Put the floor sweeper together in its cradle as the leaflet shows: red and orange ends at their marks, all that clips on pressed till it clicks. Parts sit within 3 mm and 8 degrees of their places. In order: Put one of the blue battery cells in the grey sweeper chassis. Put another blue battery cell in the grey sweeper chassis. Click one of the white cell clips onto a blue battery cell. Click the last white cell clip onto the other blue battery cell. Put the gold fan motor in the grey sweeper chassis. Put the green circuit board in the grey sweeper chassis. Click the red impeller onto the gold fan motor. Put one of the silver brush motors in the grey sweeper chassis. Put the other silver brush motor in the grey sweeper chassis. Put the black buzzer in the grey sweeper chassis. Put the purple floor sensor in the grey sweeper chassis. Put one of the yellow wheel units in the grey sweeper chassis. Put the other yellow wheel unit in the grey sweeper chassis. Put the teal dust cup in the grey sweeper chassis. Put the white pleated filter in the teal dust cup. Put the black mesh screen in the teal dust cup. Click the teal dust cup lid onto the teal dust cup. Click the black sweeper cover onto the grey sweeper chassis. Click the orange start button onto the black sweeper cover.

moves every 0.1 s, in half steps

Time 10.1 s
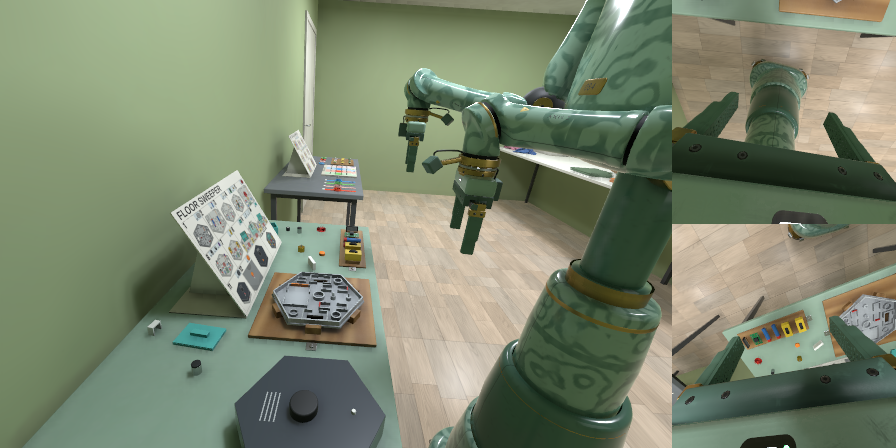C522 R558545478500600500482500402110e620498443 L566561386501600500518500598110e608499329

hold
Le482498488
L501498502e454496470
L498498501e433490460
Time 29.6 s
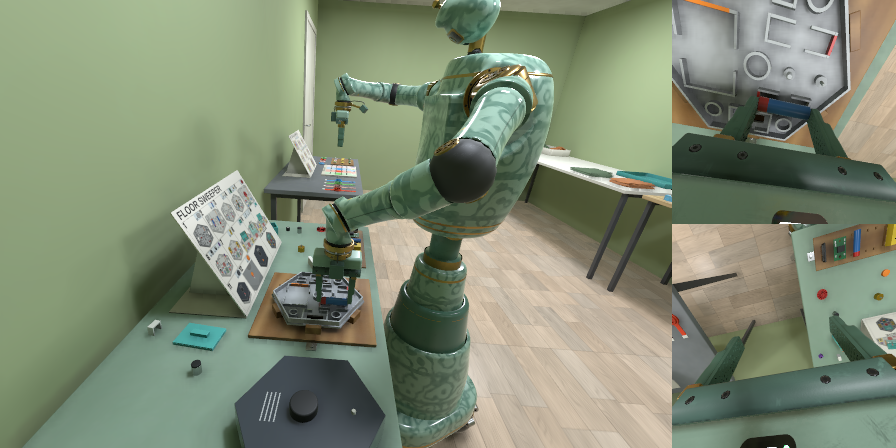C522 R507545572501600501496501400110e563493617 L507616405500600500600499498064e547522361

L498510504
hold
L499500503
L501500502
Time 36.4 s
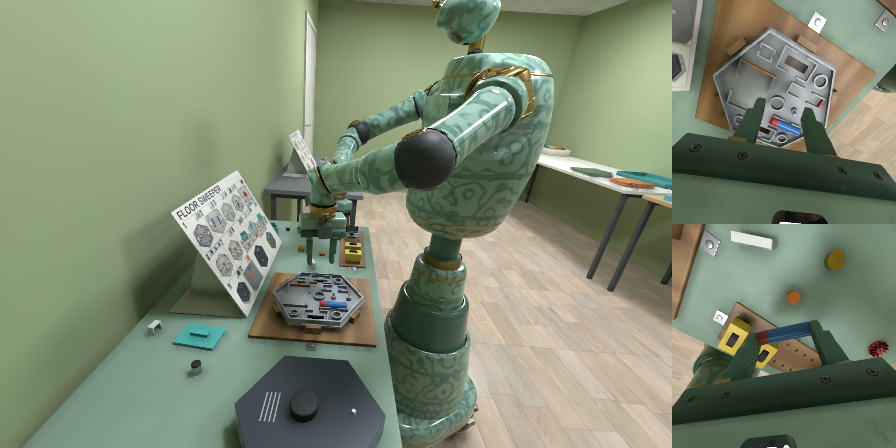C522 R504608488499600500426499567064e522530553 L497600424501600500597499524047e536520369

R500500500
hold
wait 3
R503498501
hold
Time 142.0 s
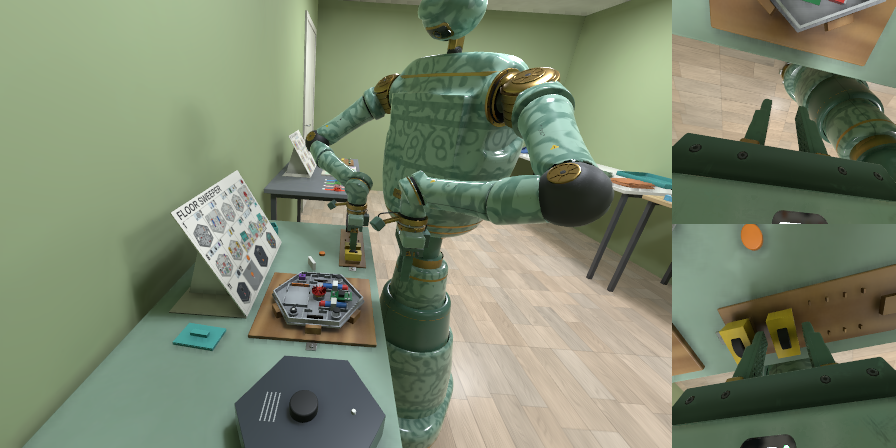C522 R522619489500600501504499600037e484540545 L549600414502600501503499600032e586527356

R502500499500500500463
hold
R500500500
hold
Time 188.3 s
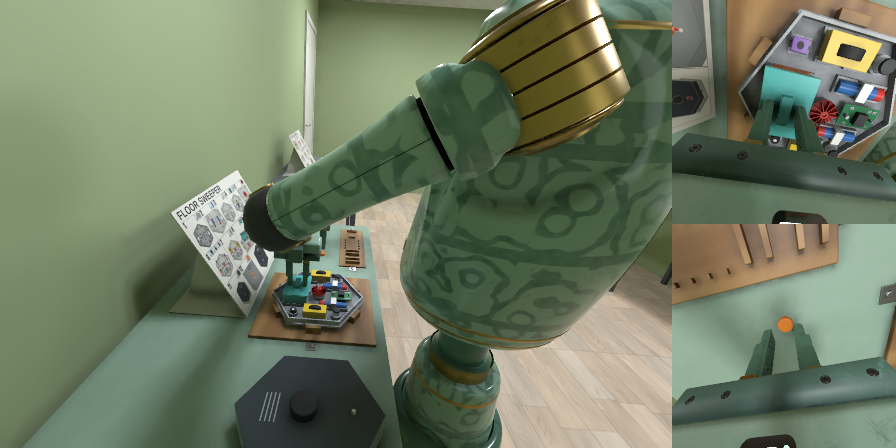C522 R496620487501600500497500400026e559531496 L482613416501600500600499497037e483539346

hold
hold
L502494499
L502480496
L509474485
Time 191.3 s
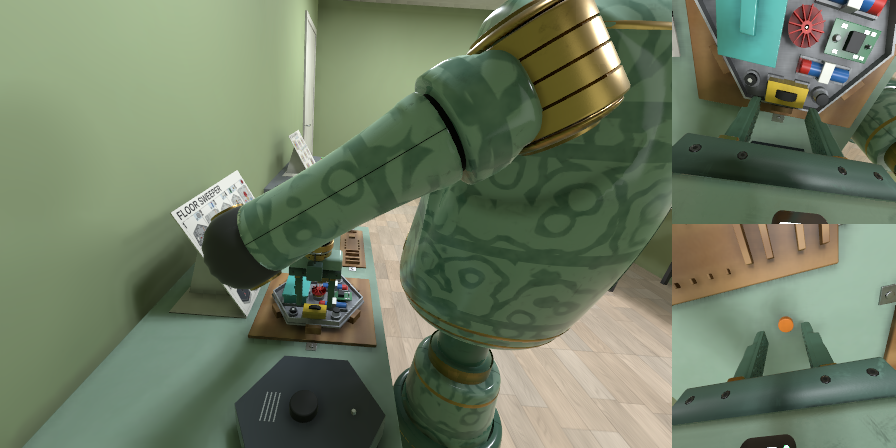C522 R496620487501600500497500400044e559531496 L495610392501600499600499497069e478539324

L500496416
R500500500 L499496403
R500500500 L500496395
L500494390
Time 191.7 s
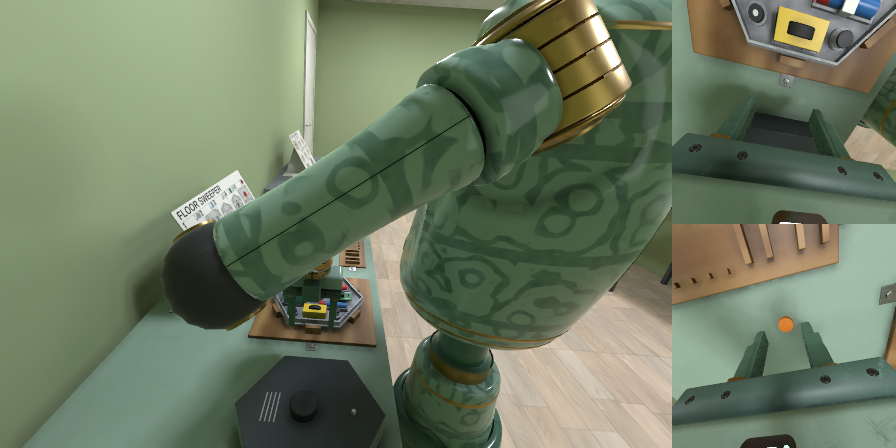C522 R496620487501600500497500400044e559531496 L495609371501600499600499498069e478536304

L499494388
L499494388
L499494393
L503494405
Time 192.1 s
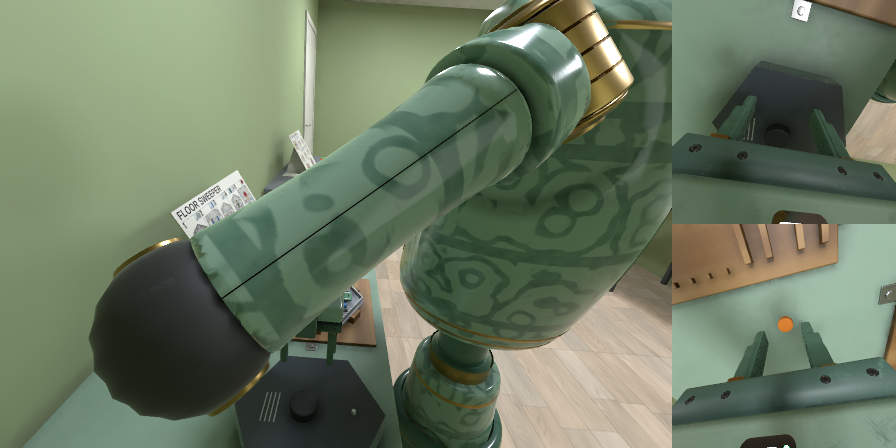C522 R496620487501600500497500400044e559531496 L495608348501600499600499498069e484529281

L501496418
L499498441
L500498460
L500498481
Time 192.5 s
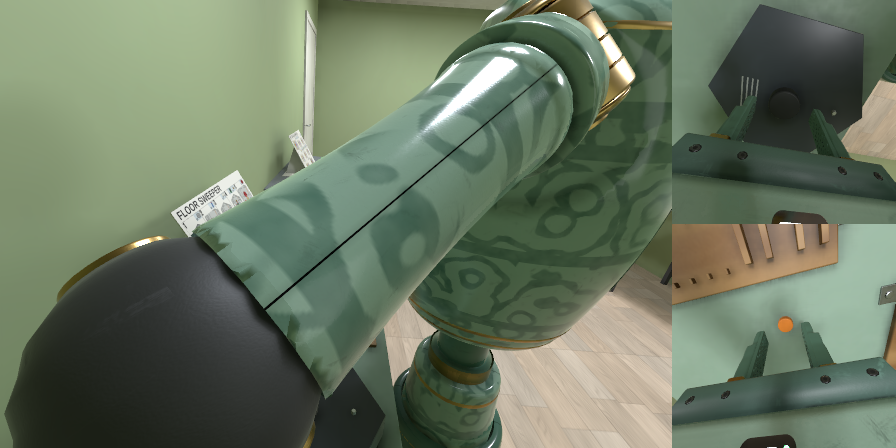C522 R496620487501600500497500400044e559531496 L495607334501600499600499498069e490522269

hold
L500500500
hold
L502502499
L503520501
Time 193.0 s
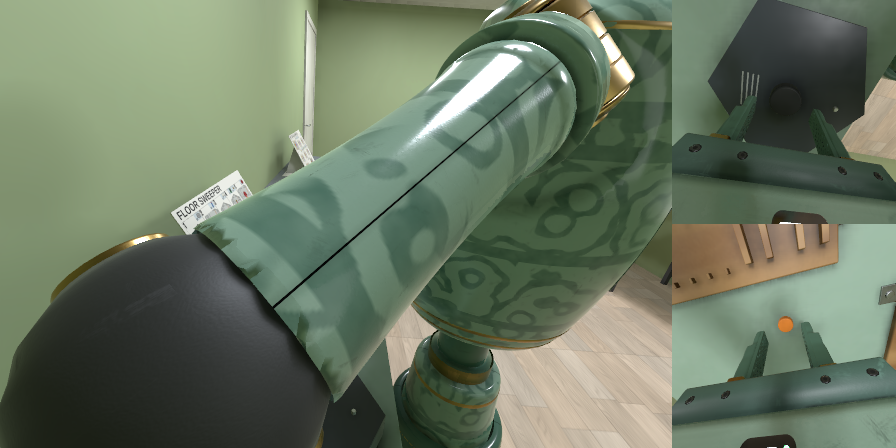C522 R496620487501600500497500400044e559531496 L495607333501600499600499498069e490522268

L503536501
L503540501
L502532499
L502518499
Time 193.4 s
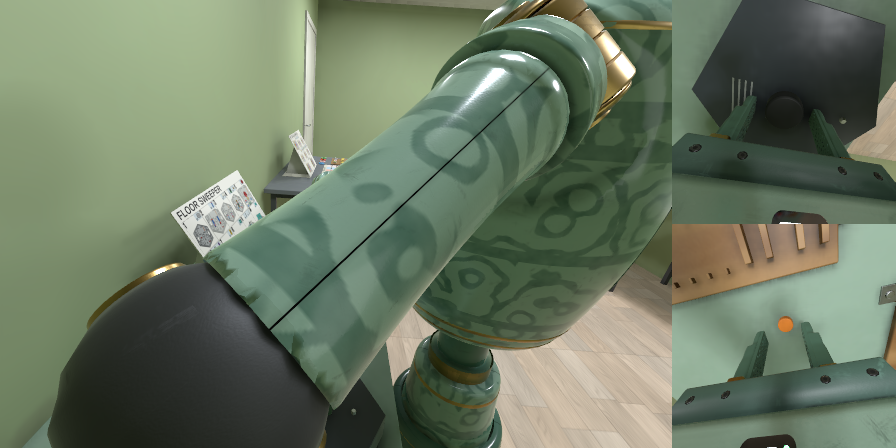C522 R496620487501600500497500400044e559531496 L495615333502600499600498498069e490525271

hold
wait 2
L500498500500500500460
L500498500500500500460
L500500500500500500460
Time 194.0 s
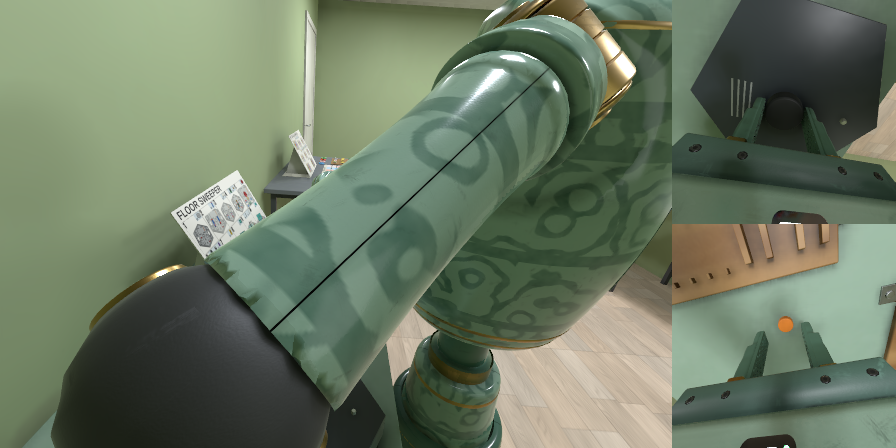C522 R496620487501600500497500400044e559531496 L495615333501600499600499498048e490526271

L500500500500500500490
L500500500500500500490
L500500500500500500490
L500492500
L500476500
L502456506
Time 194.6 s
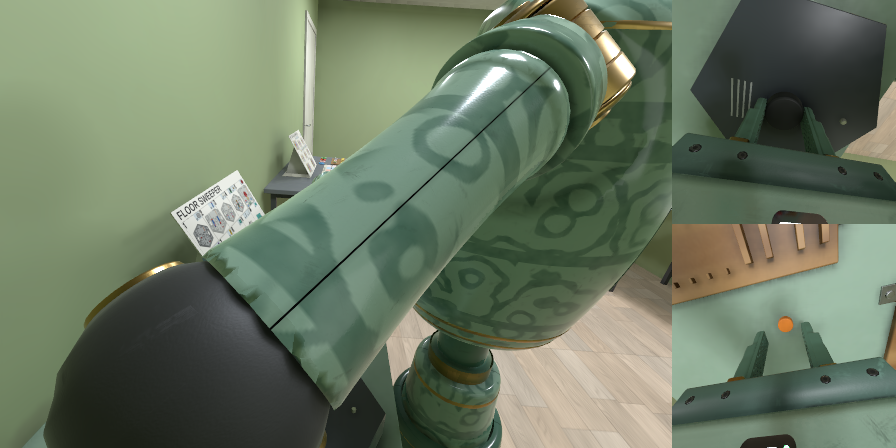C522 R496620487501600500497500400044e559531496 L495613333501600499600499498045e490525270

L503438515
L502430532500500500500
L499432553
L498444573e453504559
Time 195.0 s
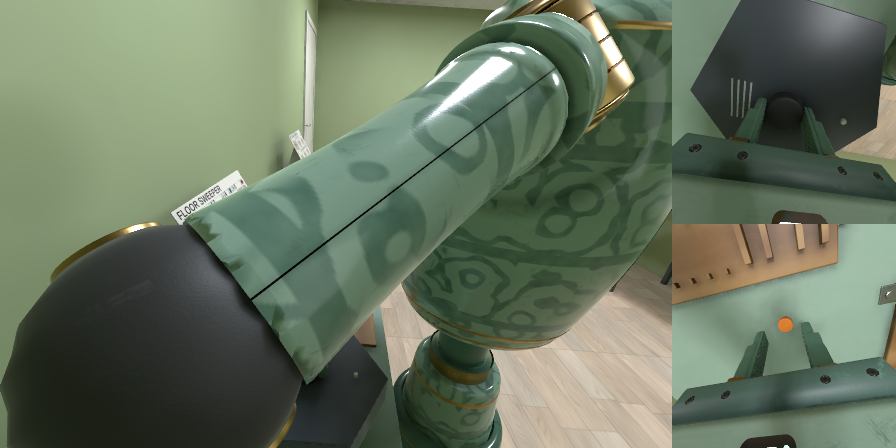C522 R496620487501600500497500400044e559531496 L495599340501600499600499498045e487522273

L499458587e447512580
L500474591e452518591
L499486594
L499492597
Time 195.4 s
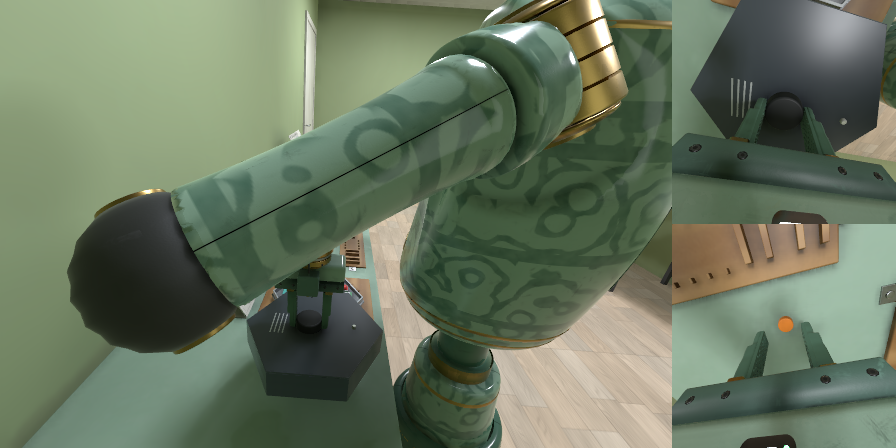C522 R496620487501600500497500400044e559531496 L495593359501600498600498498045e476525292

L500494598
L500496595
L500496595
L500498595
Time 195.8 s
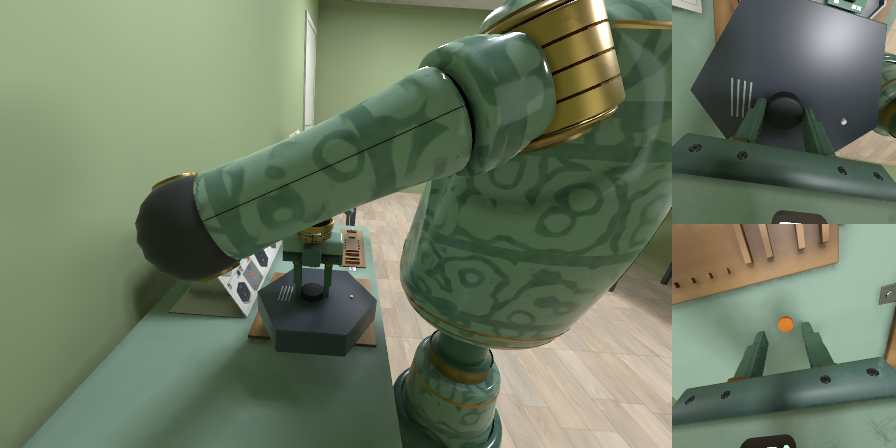C522 R496620487501600500497500400044e559531496 L494593380501600498600498498045e471528314

L500498595
L499500597
L497502595
L499504589
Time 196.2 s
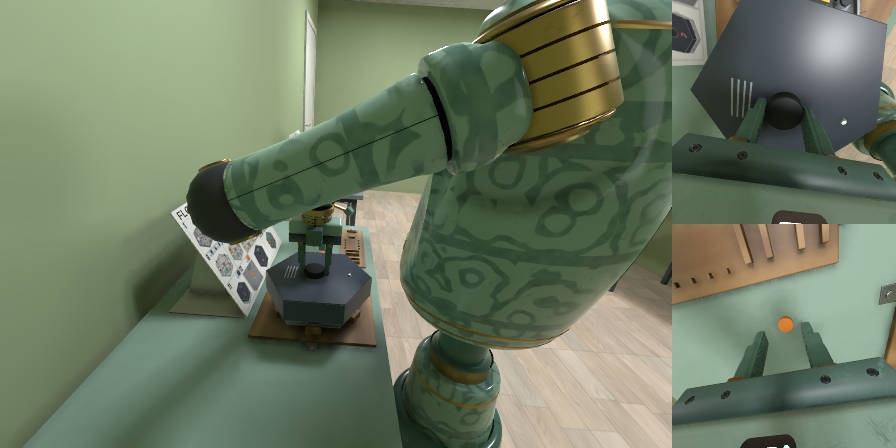C522 R496620487501600500497500400044e559531496 L494594401501600498600498498045e473529334

L499506575
L498510556
L500514536
L499512517
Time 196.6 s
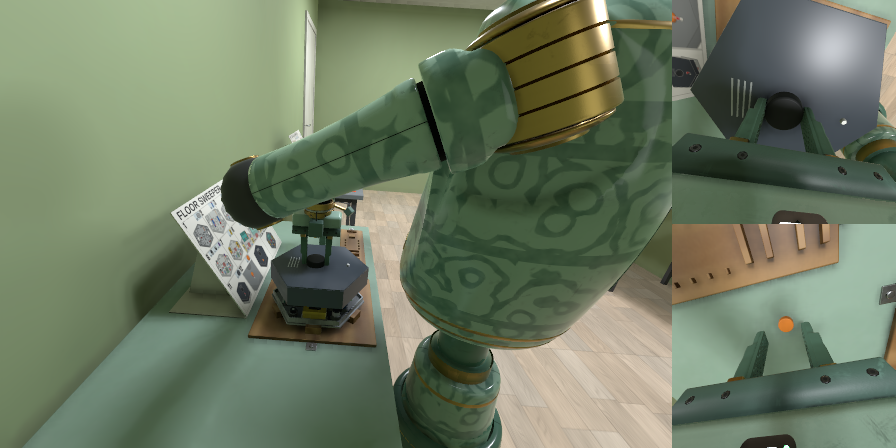C522 R496620487501600500497500400044e559531496 L493596414501600498600499498045e477530346

L501506504
L500500500
hold
hold
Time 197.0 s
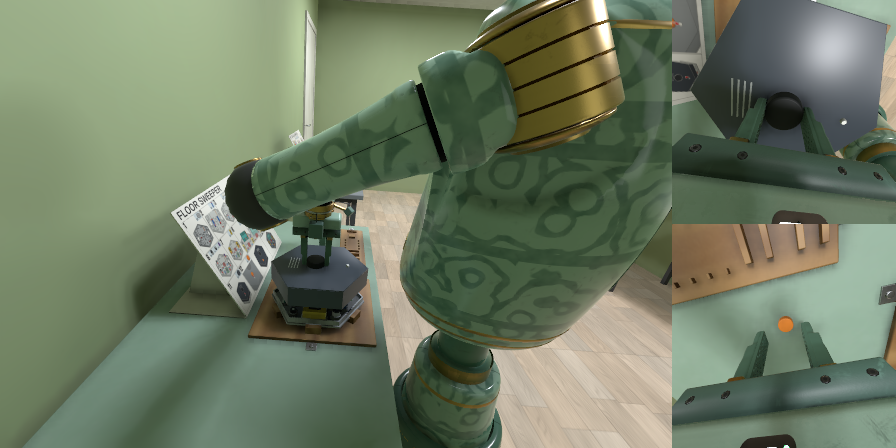C522 R496620487501600500497500400044e559531496 L493597415501600499600499498045e477531346

R501516497 L500524500
R501530494 L497546499500502500500
R502532496501500497500 L499546498
R501526497 L500532500
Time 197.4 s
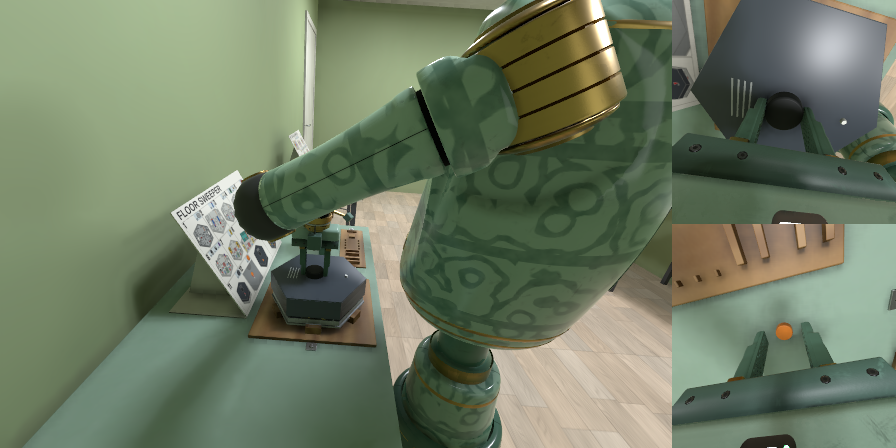C522 R496626486502600500497500400044e557534493 L493605415501600499600499497045e480535347

R502516499 L501516502
hold
L499498498500500500500
L498498497
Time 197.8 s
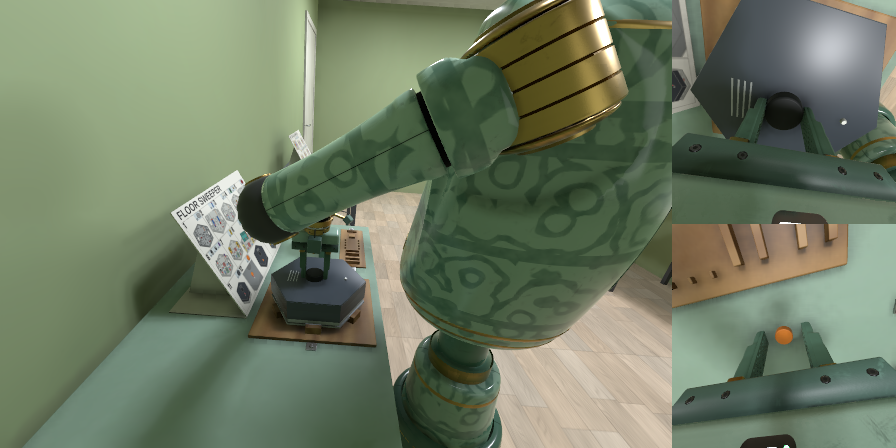C522 R496627486502600500497500400044e556535492 L493607415501600499600499497045e481536347

L502498496
hold
L503498501
L499500503
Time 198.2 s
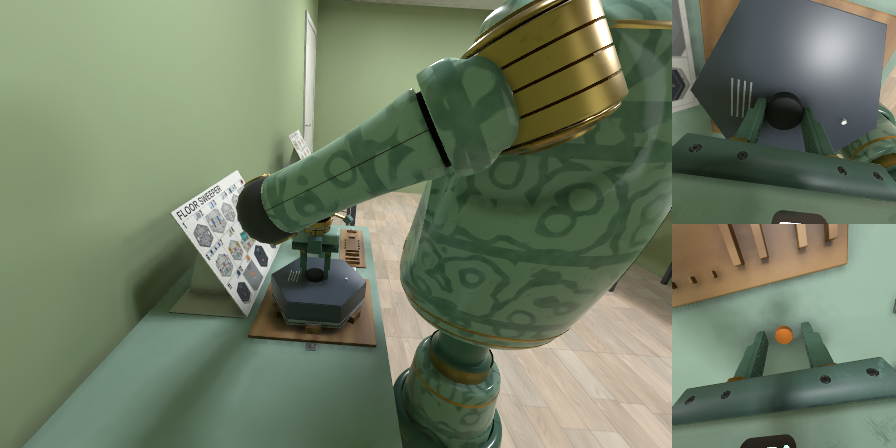C522 R496627486502600500497500400044e556535492 L493607415501600499600499497045e481536347

L500504500
L499506496
L499504496500498500500
L501504497
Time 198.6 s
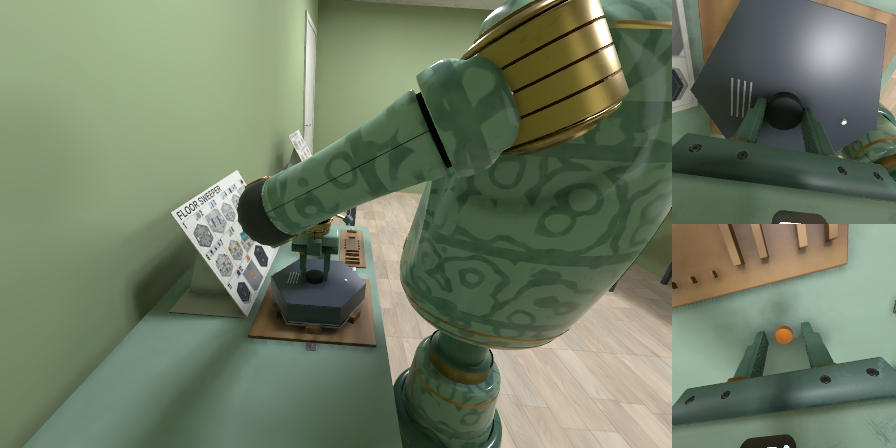C522 R496627486502600500497500400044e557535492 L493608415502600499600498498045e481536346

L502508499
L502510499
hold
hold
L499510498
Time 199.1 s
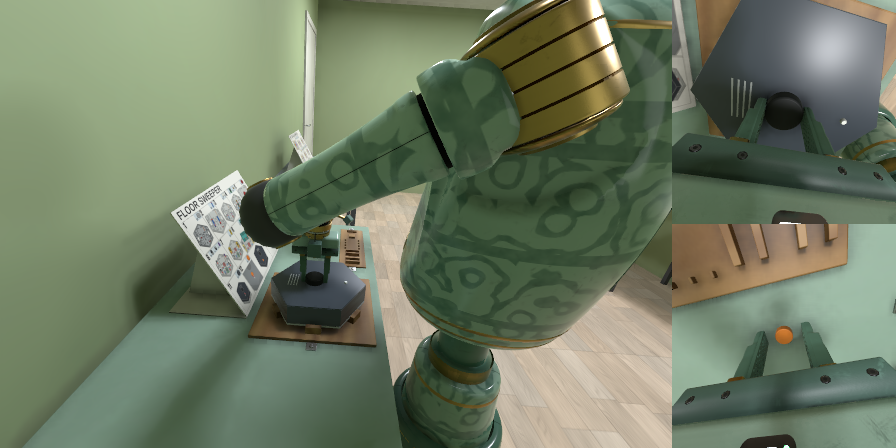C522 R496627486502600500497500400044e556535492 L493609415501600499600499498045e481537347

L499514498
L499520498
L499522498
L501522497
L501520497
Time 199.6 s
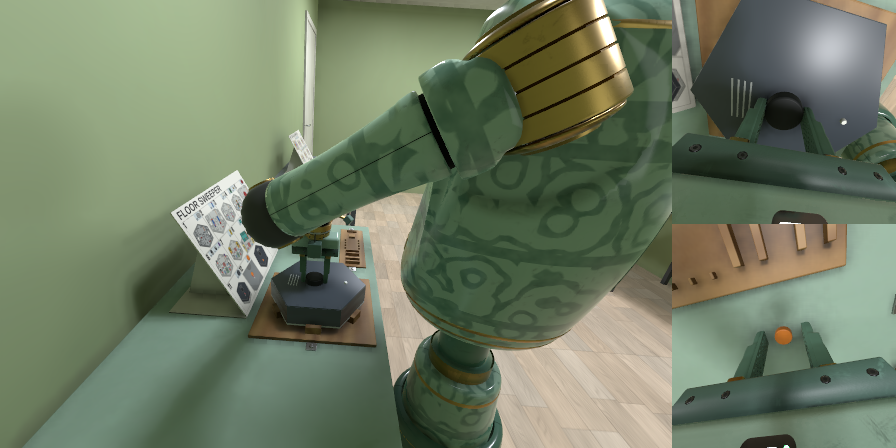C522 R497627486502600500497500400044e556535492 L493609415501600499600499498044e482537347

L501510497
L501500497
L501496497
L501492497
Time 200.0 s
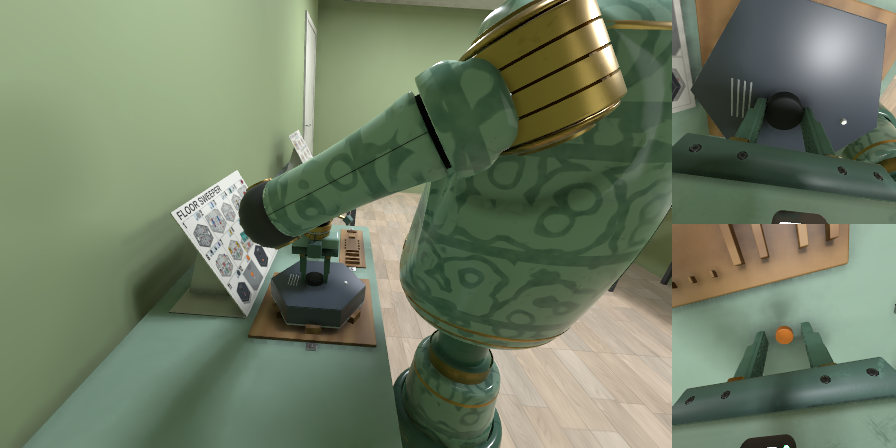C522 R496628487502600500497500400044e557535492 L493609415501600499600499498045e481537346

hold
L500492500
hold
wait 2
L500498500
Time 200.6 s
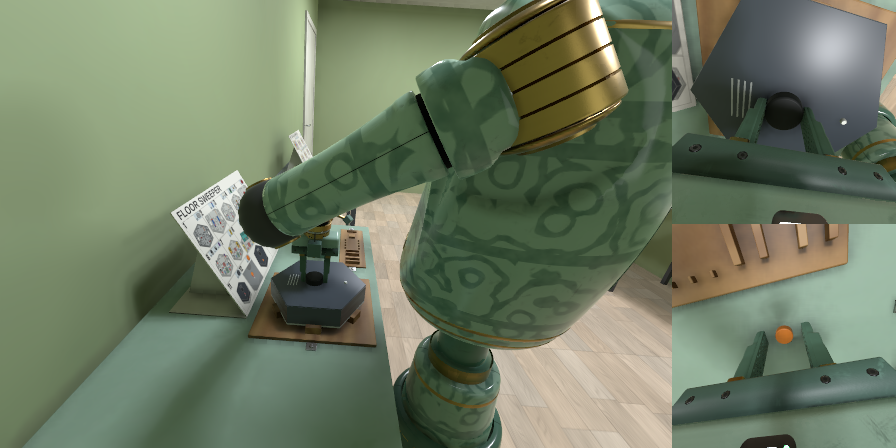C522 R496627486502600500497500400044e557535492 L493609415501600499600499498045e481537346

L500502500
L500502500
hold
hold
hold
